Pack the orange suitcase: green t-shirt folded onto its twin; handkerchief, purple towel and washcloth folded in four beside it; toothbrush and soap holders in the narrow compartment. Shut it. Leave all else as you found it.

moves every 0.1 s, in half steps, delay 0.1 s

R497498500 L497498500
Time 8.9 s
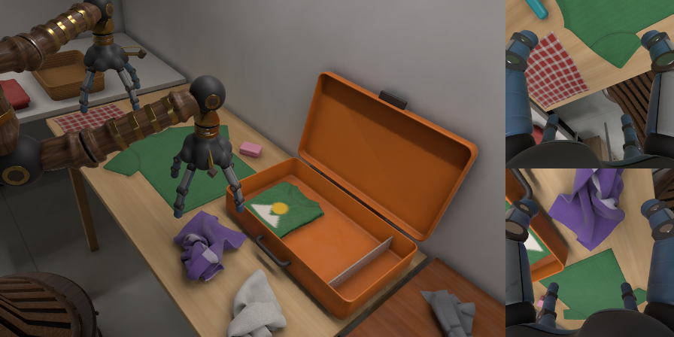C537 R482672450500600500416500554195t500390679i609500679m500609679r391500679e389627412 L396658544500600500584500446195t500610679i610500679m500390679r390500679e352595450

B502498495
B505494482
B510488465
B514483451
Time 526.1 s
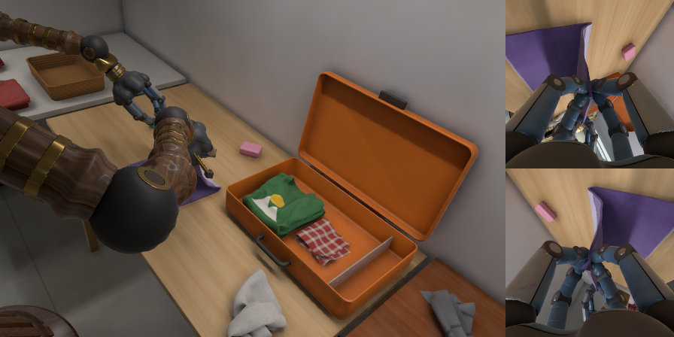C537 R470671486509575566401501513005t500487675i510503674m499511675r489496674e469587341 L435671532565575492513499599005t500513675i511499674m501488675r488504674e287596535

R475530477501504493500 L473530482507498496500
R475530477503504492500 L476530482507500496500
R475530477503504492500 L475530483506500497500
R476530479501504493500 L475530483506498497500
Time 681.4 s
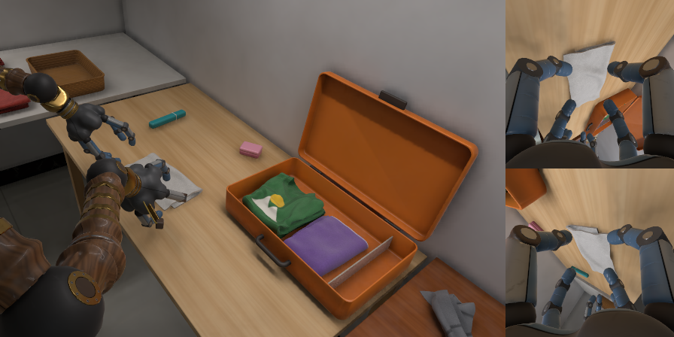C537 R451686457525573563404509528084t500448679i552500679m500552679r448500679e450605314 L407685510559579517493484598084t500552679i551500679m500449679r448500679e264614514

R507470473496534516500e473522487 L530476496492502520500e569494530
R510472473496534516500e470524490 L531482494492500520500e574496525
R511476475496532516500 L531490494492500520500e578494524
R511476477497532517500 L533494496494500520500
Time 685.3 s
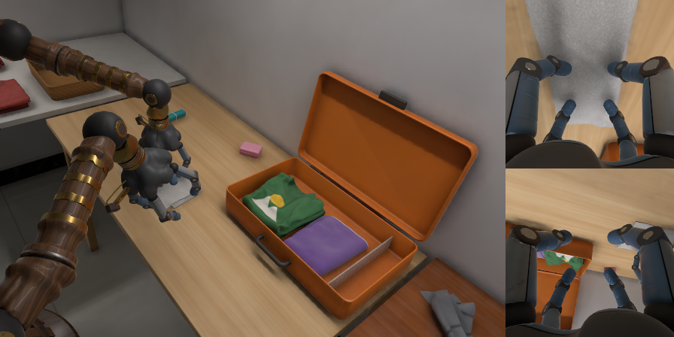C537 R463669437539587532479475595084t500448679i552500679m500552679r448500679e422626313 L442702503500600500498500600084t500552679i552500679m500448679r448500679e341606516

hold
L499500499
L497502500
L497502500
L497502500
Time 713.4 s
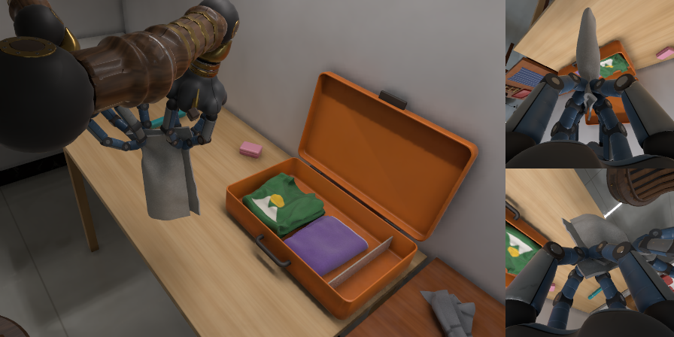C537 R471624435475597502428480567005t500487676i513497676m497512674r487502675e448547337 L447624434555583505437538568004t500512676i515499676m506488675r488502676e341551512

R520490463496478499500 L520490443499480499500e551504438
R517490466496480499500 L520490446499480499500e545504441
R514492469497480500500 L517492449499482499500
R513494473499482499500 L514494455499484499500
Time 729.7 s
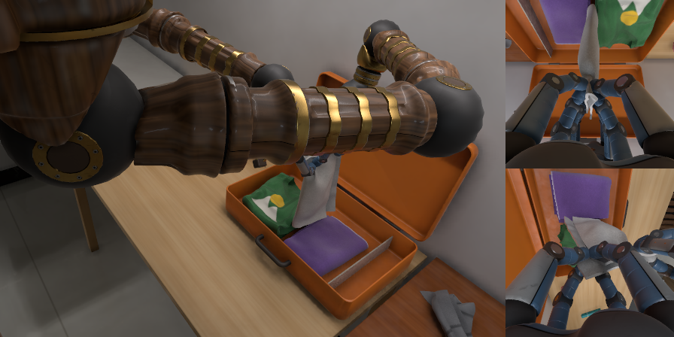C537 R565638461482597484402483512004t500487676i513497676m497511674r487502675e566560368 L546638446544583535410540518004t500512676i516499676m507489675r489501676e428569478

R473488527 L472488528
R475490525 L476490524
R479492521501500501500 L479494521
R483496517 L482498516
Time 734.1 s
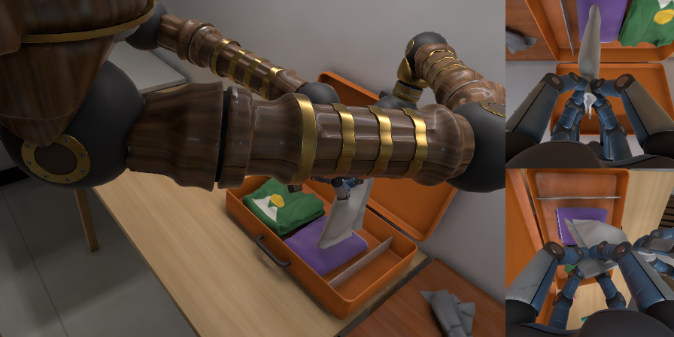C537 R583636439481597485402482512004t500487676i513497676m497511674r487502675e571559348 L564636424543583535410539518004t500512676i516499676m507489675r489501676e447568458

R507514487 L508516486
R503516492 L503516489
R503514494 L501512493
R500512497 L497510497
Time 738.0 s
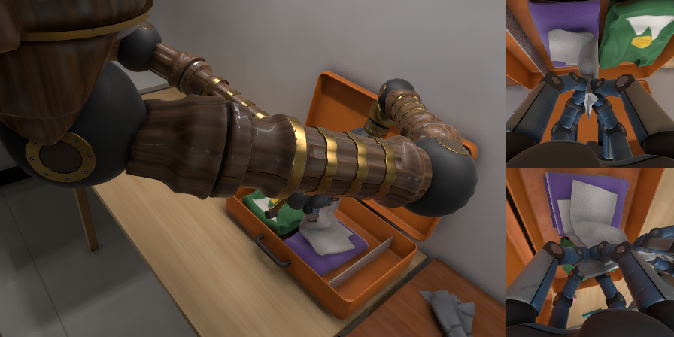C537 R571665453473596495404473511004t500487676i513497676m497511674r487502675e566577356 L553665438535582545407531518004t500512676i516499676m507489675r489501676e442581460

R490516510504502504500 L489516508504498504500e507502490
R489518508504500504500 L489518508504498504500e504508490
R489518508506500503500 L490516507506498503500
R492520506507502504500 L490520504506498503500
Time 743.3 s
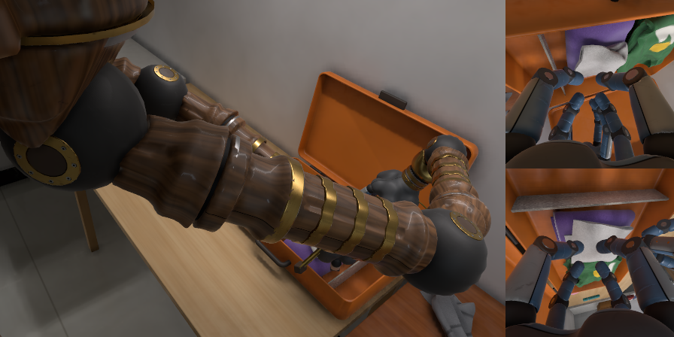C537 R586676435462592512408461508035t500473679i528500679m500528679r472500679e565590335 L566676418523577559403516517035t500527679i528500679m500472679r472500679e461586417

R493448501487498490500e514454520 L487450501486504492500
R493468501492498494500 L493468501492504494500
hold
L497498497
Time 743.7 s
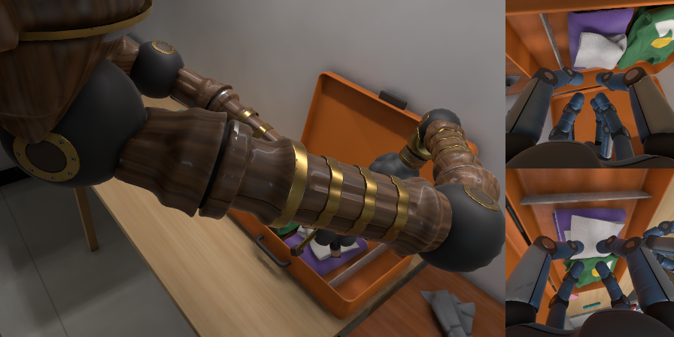C537 R585668435468595504406468510035t500473679i528500679m500528679r472500679e568581336 L564668418529580552404523518035t500527679i528500679m500473679r473500679e458581432

hold
hold
L496498501
R496496501
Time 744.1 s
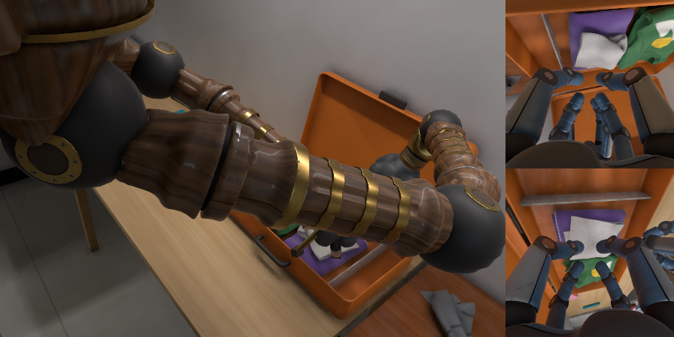C537 R586668435467594504406467510035t500473679i528500679m500528679r472500679e568581337 L565668417529580552404523518035t500527679i528500679m500473679r473500679e458581432

R493496501
hold
hold
hold
R497496500
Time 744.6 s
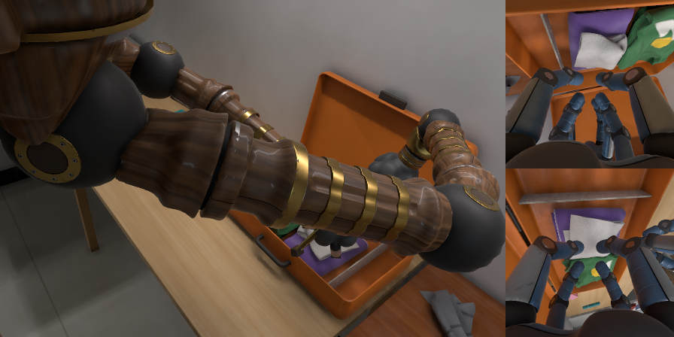C537 R585668435467594504406467510035t500473679i528500679m500528679r472500679e568581337 L565668418529580552404523518035t500527679i528500679m500473679r473500679e458581432

L494496500
R496488496499502496500 L492492503497500500500
R496480490494506492500 L484486507493498499500
R497472486492508489500 L477478511489498497500
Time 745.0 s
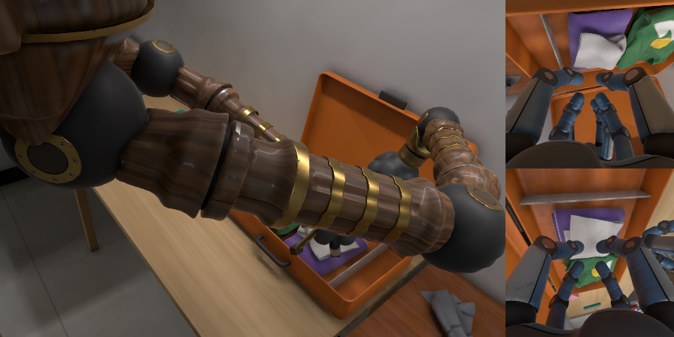C537 R585666434469595504406469512035t500473679i528500679m500528679r472500679e568581336 L564667418529581551404523517035t500527679i528500679m500473679r473500679e457581433

R500464483489508486500 L472472514486500497500
R499460479486512483500 L467468518483500497500e475488559
R497460477486514480500 L463466523483498497500e468486564
R494462477487518482500 L459464527480498497500
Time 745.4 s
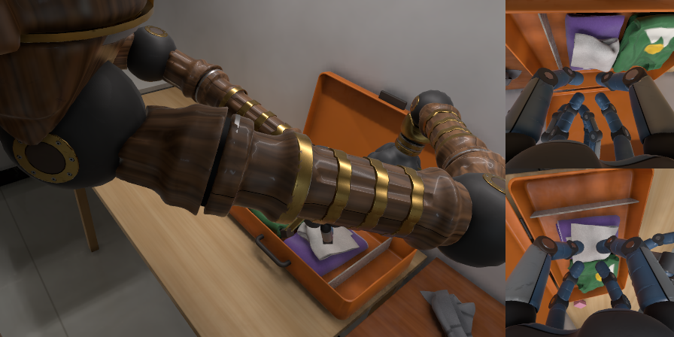C537 R586659430481598497404482522035t500473679i528500679m500528679r472500679e570574333 L558661421531585542405528514035t500527679i528500679m500473679r473500679e452579446

R493466476490522484500 L455464528477498497500
R491474475493526490500e504476484 L453470530477496497500
R491476475499532493500 L455476531480494497500
R490478476500534494500 L455478534483488500500e459502544
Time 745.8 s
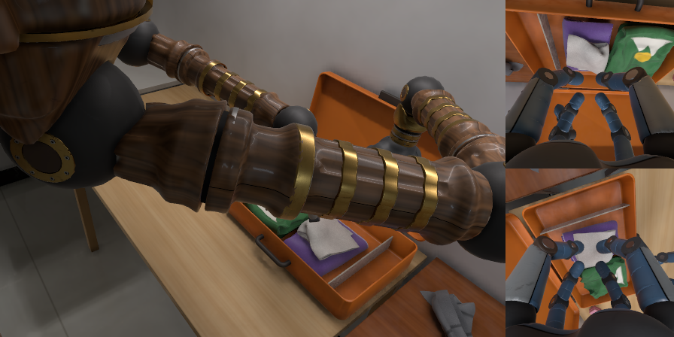C537 R585653425491599493409494541035t500473679i528500679m500528679r472500679e571567329 L548654427533590529405532507035t500527679i528500679m500473679r473500679e440579463

R490480473501534496500 L455480537486484506500t500503500i503500500m500497500r497500500e466498534
R489482475501532496500 L456480541487482507500t500504500i504500500m500496500r496500500e472498528
R490484476501532496500 L456482544487480507500t500503500i503500500m500497500r497500500
R490486479503534494500 L459484550489480506500t500506500i506500500m500494500r494500500
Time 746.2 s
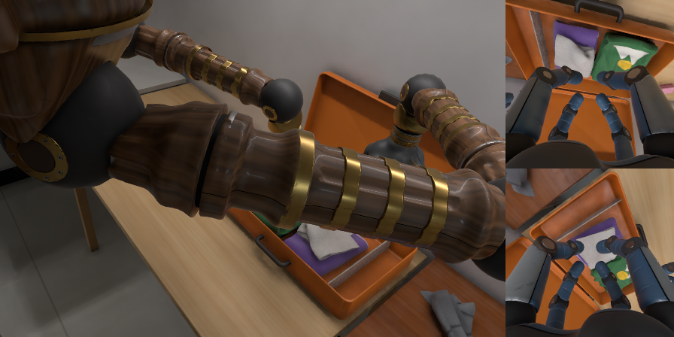C537 R583649420494600497422497563035t500473679i528500679m500528679r472500679e571565320 L539650436527594523405529492041t500530679i530500679m500470679r470500678e431579473

R489488480501534493500 L460486551489482506500t500503500i503500500m500497500r497500500
R487490482500534494500 L459488552487482507500t500507500i507500500m500492500r492500500e469498525
R486490483501532496500 L462488555489480506500t500502500i503500500m500497500r497500500
R489494483501532496500e497500483 L462490555489480506500t500507500i507500500m500492500r493500500
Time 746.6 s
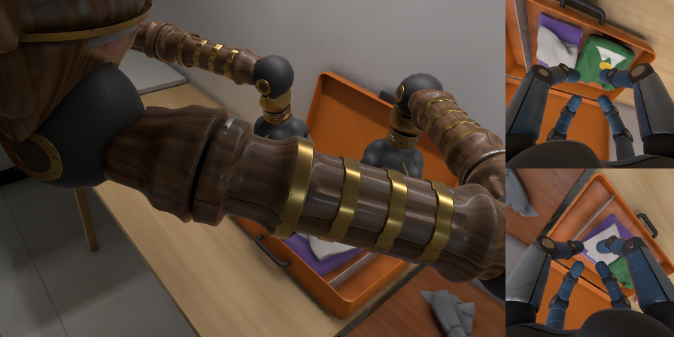C537 R582647416498600499442500581035t500473679i528500679m500528679r472500679e570565314 L530648447520597517406524475053t500536679i536500679m500464679r464500678e422580480

R491496486500534497500 L460492554489482506500t500502500i503500500m500497500r497500500
R490498487500534500500 L463494554489482506500t500507500i508500500m500492500r492500500
R489498489500534500500 L463498554490482507500t500502500i503500500m500497500r497500500
R489498489500534500500 L465500552493480507500t500507500i507500500m500493500r493500500
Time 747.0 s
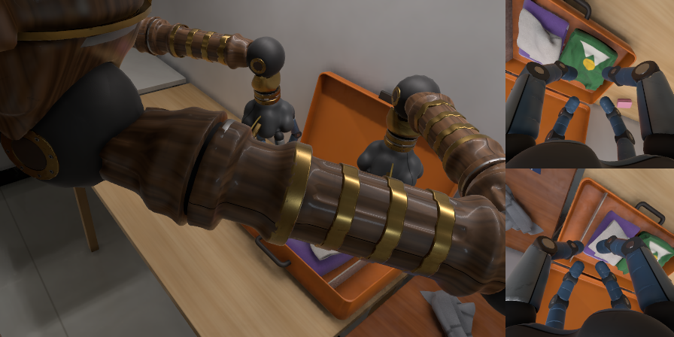C537 R580646413500600500465500594035t500473679i528500679m500528679r472500679e569565309 L522647460514598511410517460065t500542679i542500679m500458679r458500678e414581485

R490498490500534500500 L466500554494480506500t500503500i503500500m500498500r497500500e479498513
R490498490500534500500 L465502555494482506500t500508500i507500500m500493500r493500500e479498513
R489496492500532500500e500502500 L465504555494482506500t500502500i503500500m500497500r497500500e479502510
R487498493500532500500 L468506555494480506500t500507500i507500500m500493500r493500500e482504507
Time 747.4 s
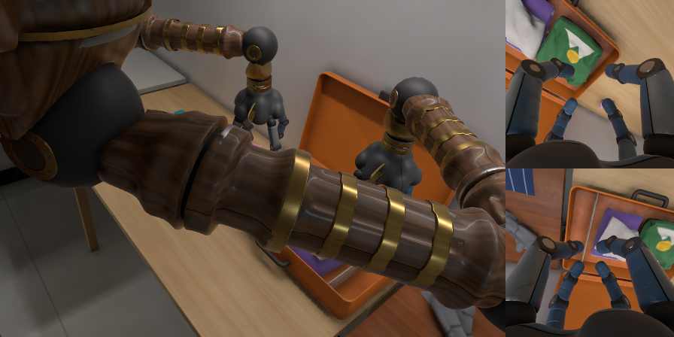C537 R578646411500600500491500600035t500473679i528500679m500528679r472500679e569567307 L515647472508599507416511447077t500549679i548500679m500452679r452500679e407582488

R489498494500534500500 L469508557494482506500t500502500i503500500m500497500r497500500e486504506
R489498494500532500500 L470508555494482506500t500507500i508500500m500492500r493500500e487506504
R490498496500530500500 L475508551494484506500t500502500i503500500m500497500r497500500e492502503
R492498497500526500500 L479508544496486504500t500507500i507500500m500493500r493500500e494498503
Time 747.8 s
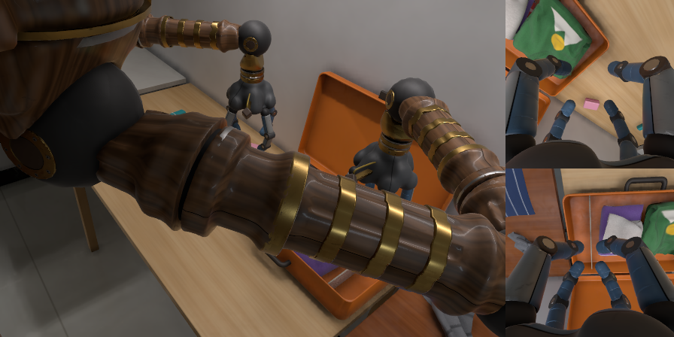C537 R576646409500600500517500599035t500473679i528500679m500528679r472500679e568568305 L508649484503600503424504435089t500554679i554500679m500446679r446500679e402583491

R492498497500520500500 L480508537497488503500t500502500i502500500m500498500r497500500
R492498497500516500500 L483506528497490503500t500507500i507500500m500493500r493500500
R493496499499512499500 L487504521499494501500t500511500i511500500m500489500r489500500
Li511500500m500489500
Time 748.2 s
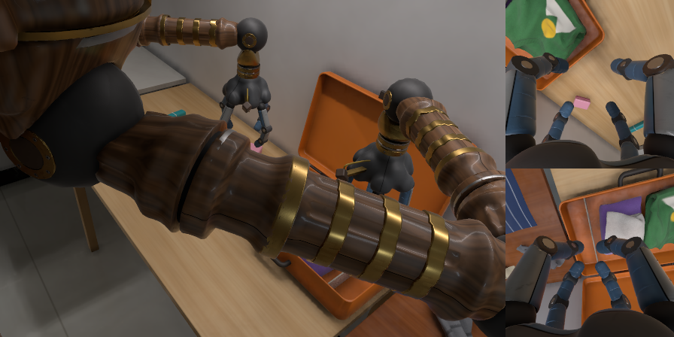C537 R575646409500600500532500595035t500473679i528500679m500528679r472500679e568570305 L505651492500600500430500428100t500560679i560500679m500440679r440500679e400583491

R497498500500502500500 L496498501500498500500r493500500
hold
hold
hold
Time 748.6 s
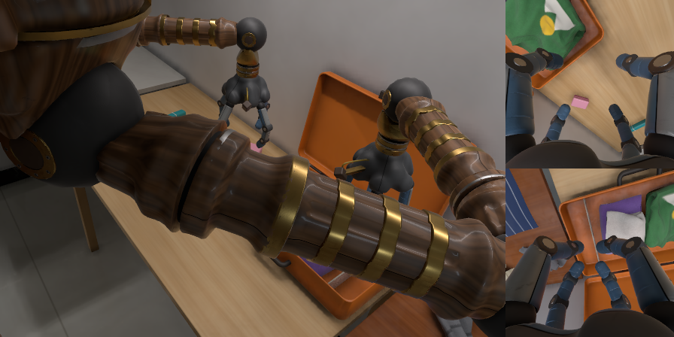C537 R575646409500600500533500594035t500473679i528500679m500528679r472500679e568570305 L505652493500600500431500427118t500568679i569500679m500431679r432500679e400583492

hold
R499498499
L494498500
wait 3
Rt500496501i504500501m500504501r496500501
Rt500476506i523500506m500523506r477500506
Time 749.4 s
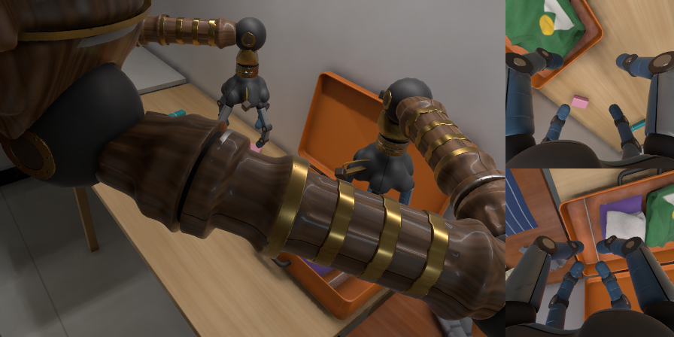C537 R575646409500600500533500594035t500473679i528500679m500528679r472500679e568570305 L504652493500600500431500428118t500568679i569500679m500431679r432500679e399583492

Rt500454507i553500506m500553507r447500506
Rt500434501i568499500m500560503r432500500
Rt500447496i559499494m500559494r440500494
Rt500465492
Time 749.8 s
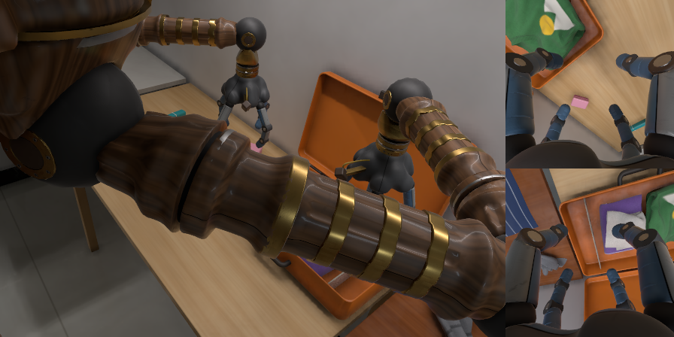C537 R575646409500600500533500594127t500426687i574500686m500573687r426500686e568570305 L504652493500600500431500428118t500568679i569500679m500431679r432500679e399583492

Rt500482494
Rt500491497i505500498
Rr499500499
hold
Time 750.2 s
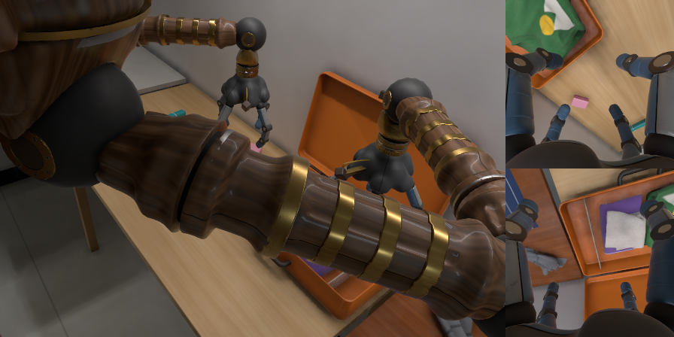C537 R575646409500600500533500594195t500389679i609500679m500609679r391500679e568570305 L504652493500600500431500428118t500568679i569500679m500431679r432500679e399583492

Rt500502501
Lt500503501i506500501m500497501r494500501
Rt500502500 Lt500514503i523500501m500487503r477500501
Lt500525503i547500497m500474502r453500497
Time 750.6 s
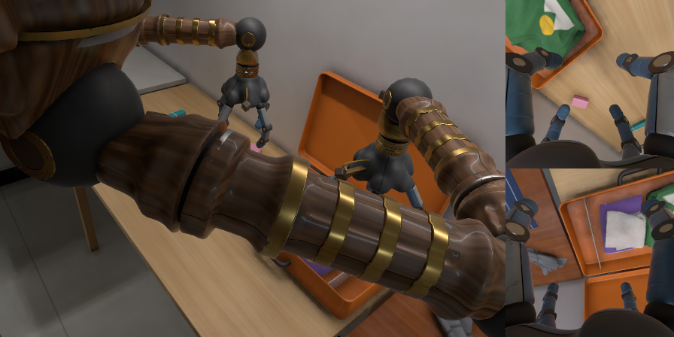C537 R575646409500600500533500594195t500390679i610500679m500609679r390500679e568570305 L504652493500600500431500428122t500571680i572500679m500429680r428500679e399583492

Lt500531500i566500481m500467499r434500481
Lt500524498i546500484m500472497r454500484
Lt500515497i523500486r475500485
Lt500509498i510500492r488500490
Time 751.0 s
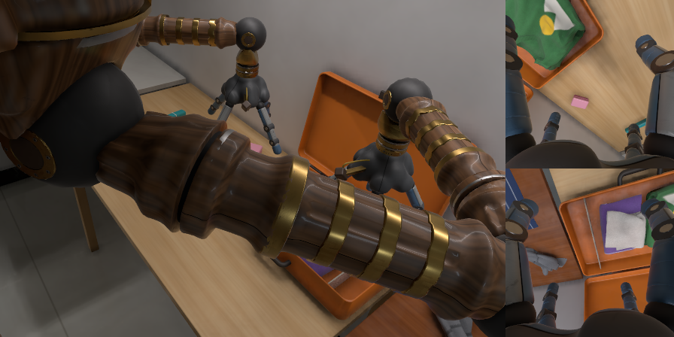C537 R575646409500600500533500594195t500391679i610500679m500609679r390500679e568570305 L504652493500600500431500428191t500604681i636500666m500394680r363500665e399583492

Li509500492r495500496
Lt500501500r496500497
Lt500499500i503500497r495500496 B501502500
Lr496500496 B503508500
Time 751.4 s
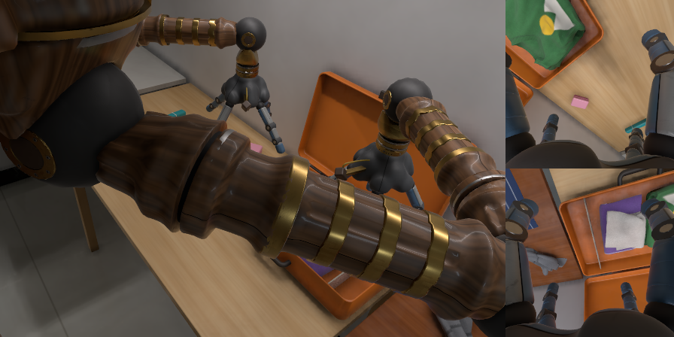C537 R575646409500600500533500594195t500391679i610500679m500609679r390500679e568570305 L504652493500600500431500428195t500610679i645500658m500391679r358500661e399583492

B506516500
Lr498500498 B509523500
B511531500
B514538501
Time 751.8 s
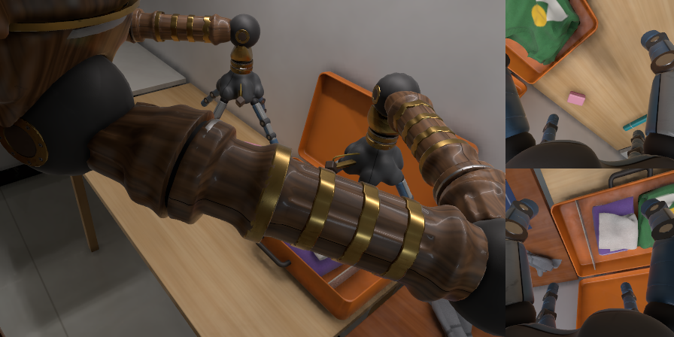C537 R570646416500600500533500594195t500391679i610500679m500609679r390500679e564570311 L499651500500600500431500428195t500610679i646500657m500391679r354500658e395583497

B517544501
B518548500
B520553500
B522557500
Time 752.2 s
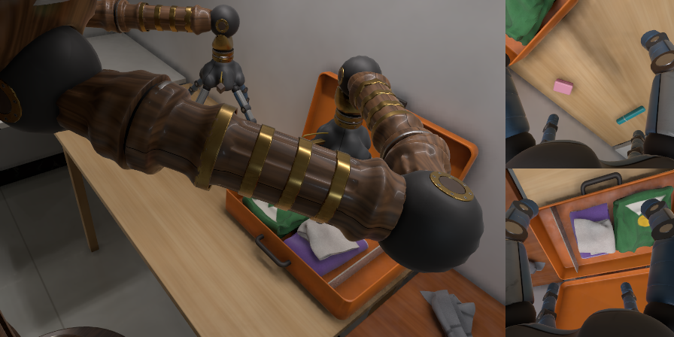C537 R556646433500600500533500594195t500391679i610500679m500609679r390500679e551570327 L485652517500600500431500427195t500610679i646500657m500391679r354500657e382583513

B523561500
B523563501
B524564501
L497498497 B524564500
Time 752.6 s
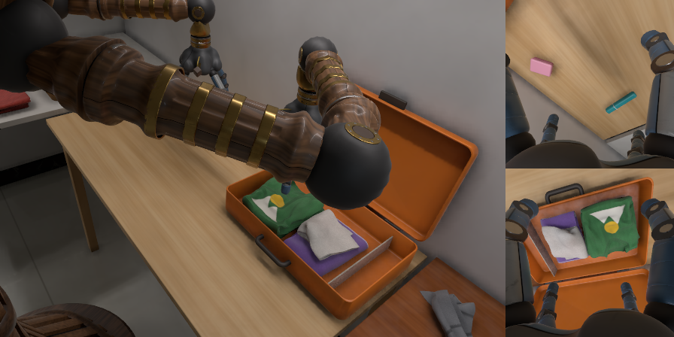C537 R538646457500600500533500594195t500391679i610500679m500609679r390500679e533570349 L467652540500600500431500427195t500610679i646500657m500391679r354500657e364583535

B524563500
B523562501
B522559501
B521556500
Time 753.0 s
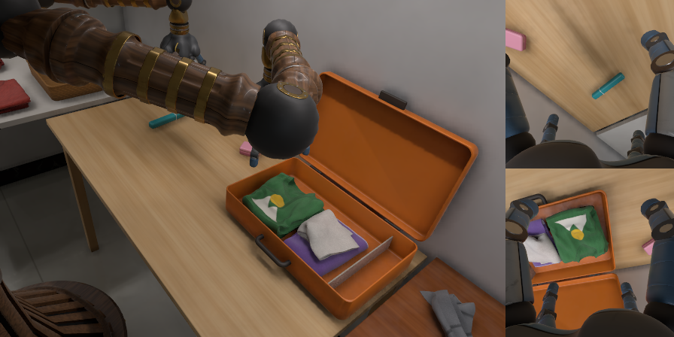C537 R519647480500600500533500594195t500391679i610500679m500609679r390500679e514570373 L448652564500600500431500427195t500610679i646500657m500391679r354500657e345583559

B519551500
B517546500
B515540501
B513534501
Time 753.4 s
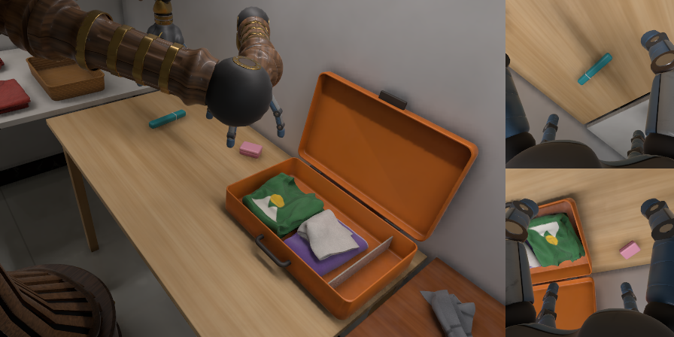C537 R504646499500600500533500594195t500391679i610500679m500609679r390500679e499570392 L433652582500600500431500427195t500610679i646500657m500391679r354500657e330583578

B511527500
B508520500
B504513500
hold
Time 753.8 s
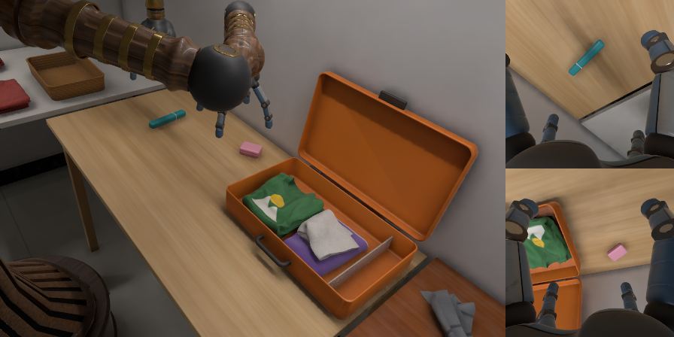C537 R497646509500600500533500594195t500391679i610500679m500609679r390500679e491570403 L425652592500600500432500427195t500610679i646500657m500391679r354500657e321583589

hold
hold
hold
hold
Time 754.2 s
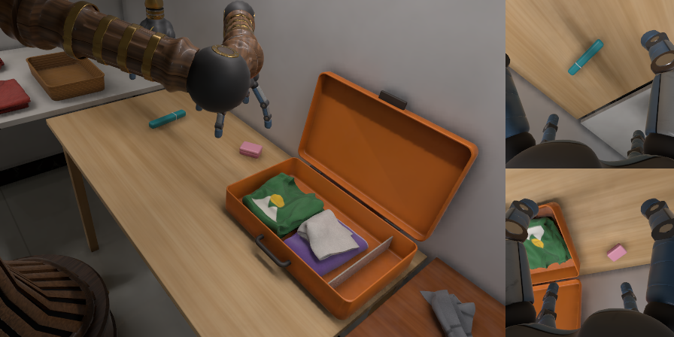C537 R497647508500600500533500594195t500391679i610500679m500609679r390500679e490570404 L426651591500600500431500427195t500610679i646500657m500391679r354500657e320583590

hold
hold
hold
hold
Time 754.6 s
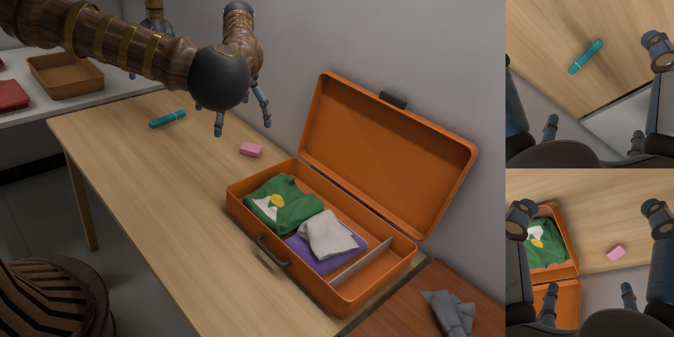C537 R496646509500600500533500594195t500391679i610500679m500609679r390500679e490570404 L425652592500600500432500427195t500610679i646500657m500391679r354500657e320583590

R501498507t500503500i497500500m500498500r503500500 L499502499t500497500m500503500
R504500518t500509500i492500500m500492500r509500500 L500508503t500497501i500500501m500505502r501500501
R506500528t500512500i489500500m500489500r512500500 L501516504t500489503i495500504m500516505r505500504
R511502534t500510500i489500500m500490500r511500500 L501518504t500499500i499500501m500501500r500501500
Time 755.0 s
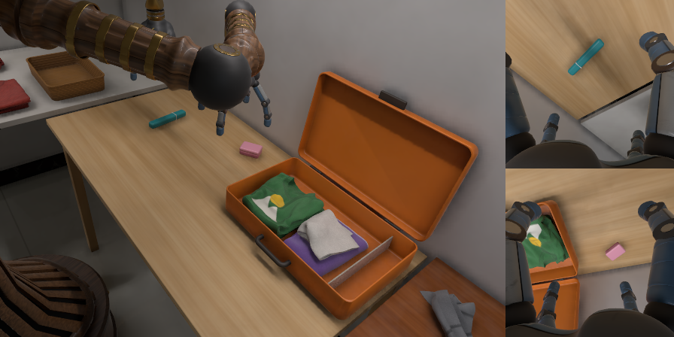C537 R498647511500600500533500594187t500397679i604500679m500603680r397500679e490570406 L426653592500600500432500427193t500607680i647500657m500394680r354500658e321584590

R514506540t500507500i489500500m500490500r511500500 L503522503t500493501i498500502m500510502r503500502
R516508544t500505500i489500500m500490500r511500500 L504526501t500504498i505500495m500493497r497500498
R517512548t500505500i489500500m500490500r511500500e506504557 L506530503t500498500i504500497m500502500r499500500
R518516549t500506500i489500500m500490500r511500500e504504558 L504532504t500505498i504500496m500493497r497500498
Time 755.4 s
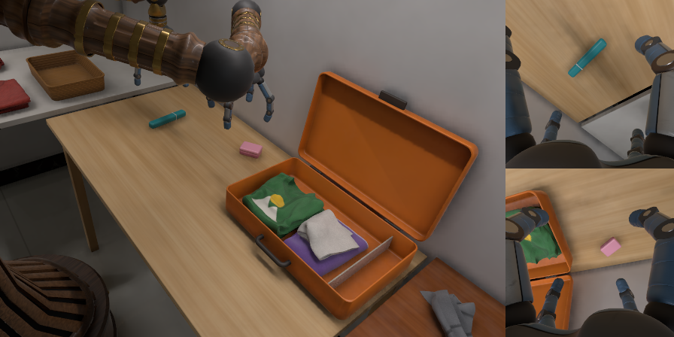C537 R502649521499600499533501594164t500407679i589500679m500590679r411500679e491571415 L427659593500600500431500427184t500603680i642500661m500399681r355500659e322586588

R517518548t500507500i489500500m500490500r511500500e501508555 L504532504
R514520545t500508500i489500500m500490500r512500500e500510554 L504530504t500503499i502500498
R514522542t500508500i489500500m500490500r512500500 L503530503
R514522540t500509500i489500500m500489500r512500500 L501532501
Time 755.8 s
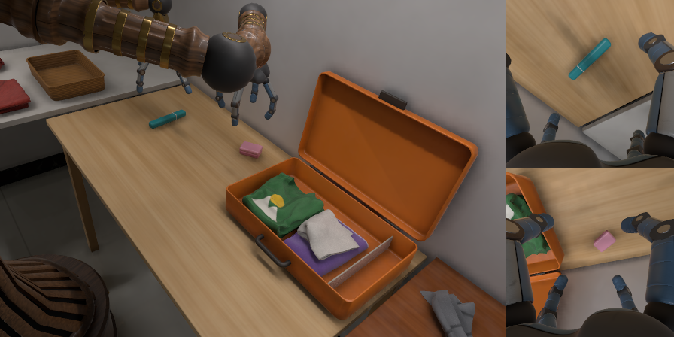C537 R506654532499600499533501594143t500416679i576500679m500578679r425500679e492572427 L429666594500600500431500427192t500606679i646500657m500395679r354500658e324589586

R514524537t500509500i490500500m500489500r505500500 L501532501
R514526534t500509500i495500500m500496500r505500500 L501532501
R513530533t500508500i497500500m500495500 L501532501e514506489
R510534533t500499500i498500500m500498500r502500500 L500532500
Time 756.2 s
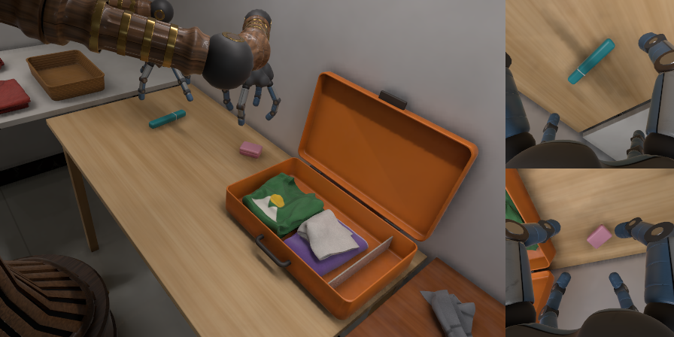C537 R510660540499600499533501594121t500428679i566500679m500568679r433500679e491576437 L430674595500600500432499427192t500606679i646500657m500394679r354500657e326592584

R511540531t500505499i488500498m500487498r512500498 L497532500
R510544530t500502500i499500500m500498500r501500500 L497532500
R509548525t500505500e487520544 L499532501
R509550520t500504500m500504500 L499532501
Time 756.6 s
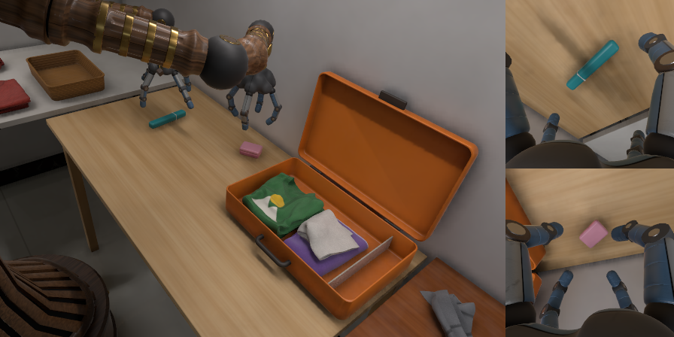C537 R513670547499600499533501594110t500432679i561500679m500562679r439500678e489580446 L430682595500600500431500427192t500606679i646500657m500394679r354500657e327595582

R506550514 L499532499
R500550508 L499532499
R499546504r499500500 L497530497
R499544501 L497526500
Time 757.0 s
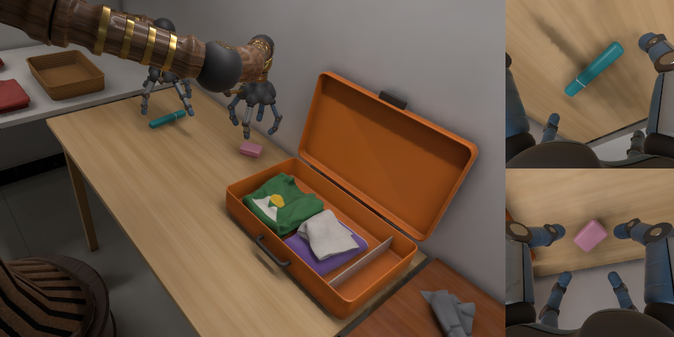C537 R515682550499600499533501594110t500435679i564500679m500564679r436500679e486585452 L431690596500600500431500427192t500606679i646500657m500394679r354500657e329598579

R499538501e487518521 L497524500
R497532500e489514517 L496520499
R497524500e490512516 L497514497
R496518499 L499510499
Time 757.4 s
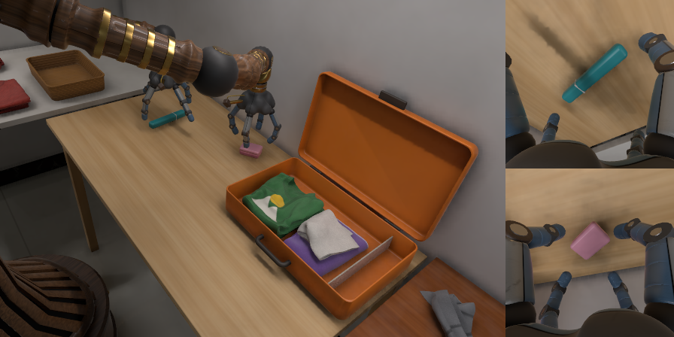C537 R515691550500600500533500594110t500435679i564500679m500564679r436500679e484590455 L431695596500600500432500427192t500606679i646500657m500394679r354500657e330600577

hold
hold
hold
hold
R499498499500504500500 L497502500
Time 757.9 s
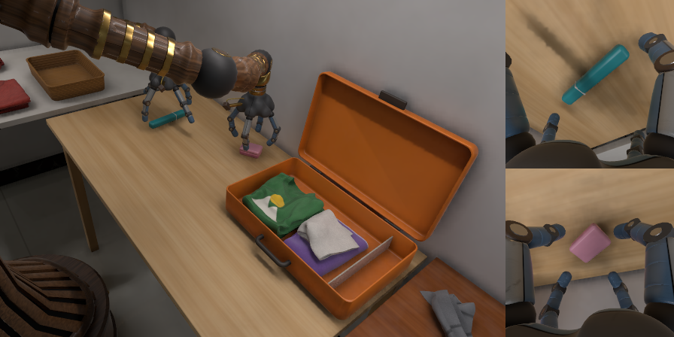C537 R515693550500600500533500594110t500435679i564500679m500564679r436500679e483591455 L431696596500600500431500427192t500606679i646500657m500394679r354500657e330601577

R499498499501510501500 L497508500t500499500m500501500
R496498499503516500500 L496514499e514500491
R497498497503522500500 L496518499e514500491
R497498497501526501500 L497518500t500496501i498500502m500506502r501500501
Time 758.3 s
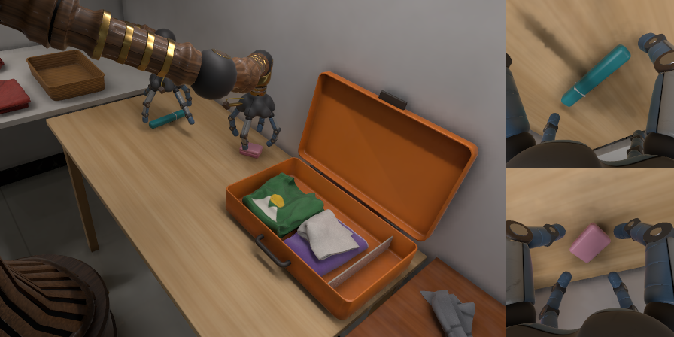C537 R515693550500600501540499592110t500435679i564500679m500564679r436500679e483591454 L431699596500600500431500427190t500605679i646500657m500395679r354500657e331601576

R496498496503528503500 L497520500t500498500i501500500m500502500r501500500
R496498496504532501500 L496520499t500497501i499500501m500505501r501500501
R499498496504534501500 L496518499t500500499i500500499m500499499r500500499
R497498497503534503500e496506501 L497514497t500499500m500501500
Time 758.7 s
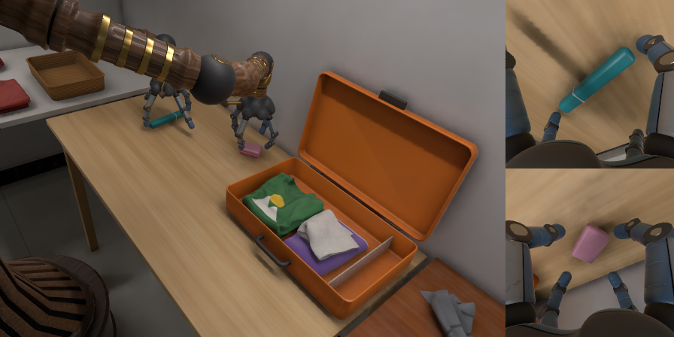C537 R515693550499600503559498580110t500435679i564500679m500564679r436500679e483594452 L431704596500600500432500427184t500602679i646500658m500399680r357500660e332603575

R497498497503536503500 L497510500t500495501i499500500m500508502r501500500
R497496497504536501500 L497504500t500497500i504500496m500503500r496500496
R496498496504534501500 Lt500497500i505500496m500503500r495500496
R496498496504534501500 Lt500501499i507500494m500497498r493500494
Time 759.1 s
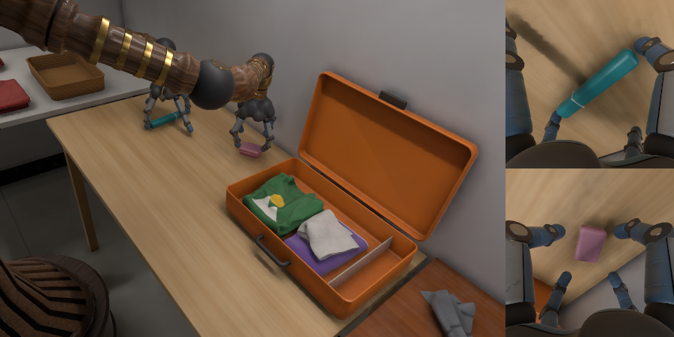C537 R515693549498600506579498561110t500435679i564500679m500564679r436500679e483596449 L431706596500600500431500427175t500598680i639500663m500404681r361500664e333604573

R496498496503534503500e497506500 Lt500498500m500502499
R499498496503536503500 Lt500497499
R497498497504536501500 Lt500495500m500504500
R496498496504534501500 Lt500496500m500504500
